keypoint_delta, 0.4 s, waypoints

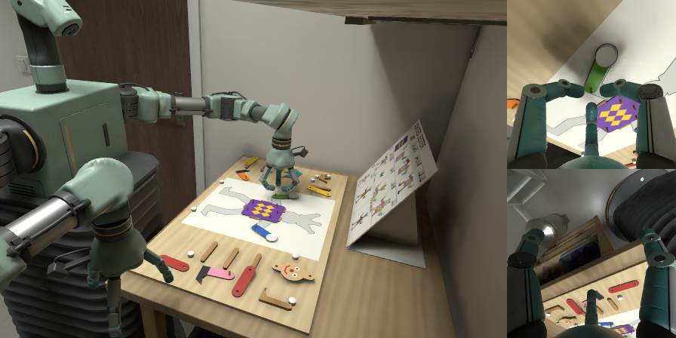R -218 477 421, 0 100 0, -14 0 99, 142, tips 0 -82 147, 71 41 147, -71 41 147. L 100 506 900, 0 100 -1, 83 -1 -56, 25, tips 0 22 133, 18 -10 132, -18 -10 132. Base. Camera 547, 2 44 90, 100 -4 0

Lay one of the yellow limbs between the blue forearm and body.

R500500499 L525486508526501535468499463t500510500i510494500m490494500 B500500500
